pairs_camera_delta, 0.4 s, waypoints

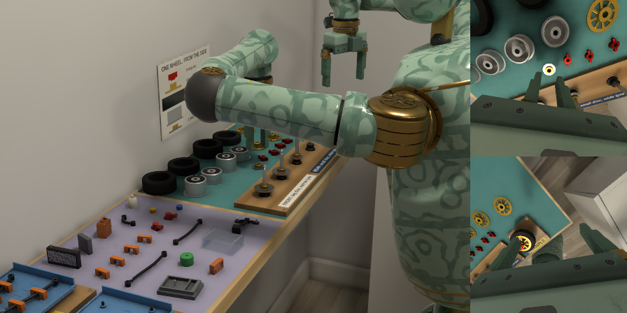R 281 -204 1705, 2 93 36, 81 -22 54, 110. L 50 -29 1463, 2 93 36, 87 -19 45, 27. Camera 558, -1 -93 -36

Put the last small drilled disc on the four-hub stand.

R: position x=+0 y=+0 z=+0 | L: position x=+1 y=+41 z=+16 rotation rx=-0.1 ry=+0.0 rz=-0.1
